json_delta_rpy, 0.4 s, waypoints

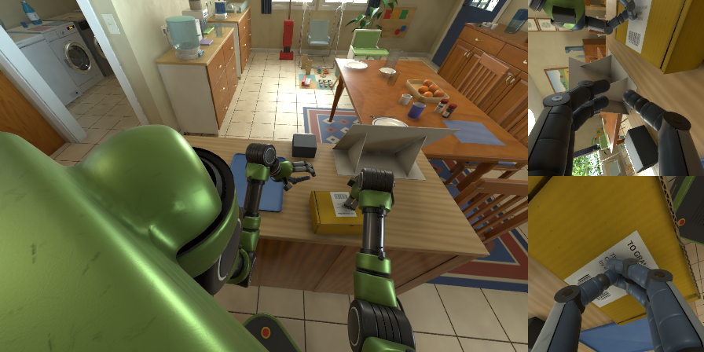R 608 201 911, -3 11 -99, -93 -36 -1, 0, tips 0 -1 141, 12 -3 142, -12 0 144. L 545 360 989, 83 -44 -34, -24 26 -94, 16, tips 0 17 145, 12 -16 147, -12 -16 147. Base. Head 51 48. Camera 82 63 1559, 42 52 -74, 78 -63 0

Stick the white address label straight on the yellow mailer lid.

{"right": {"position": {"x": -22.5, "y": -23.4, "z": -6.5}, "rotation": {"roll": -0.3, "pitch": 0.7, "yaw": -0.1}, "thumb": {"thumb_x": 0.0, "thumb_y": 18.6, "thumb_z": -10.5}, "index": {"index_x": 0.0, "index_y": -11.1, "index_z": -6.0}, "middle": {"middle_x": 0.0, "middle_y": -15.0, "middle_z": -8.0}}, "left": {"position": {"x": 0.7, "y": 0.4, "z": -0.5}, "rotation": {"roll": 0.0, "pitch": 0.1, "yaw": 0.0}, "thumb": {"thumb_x": 0.0, "thumb_y": 0.1, "thumb_z": 0.0}, "index": {"index_x": 0.0, "index_y": -0.4, "index_z": 0.1}, "middle": {"middle_x": 0.0, "middle_y": -0.1, "middle_z": -0.1}}, "base": {"forward": 0.1, "left": 0.2, "turn_left": 0.0}}
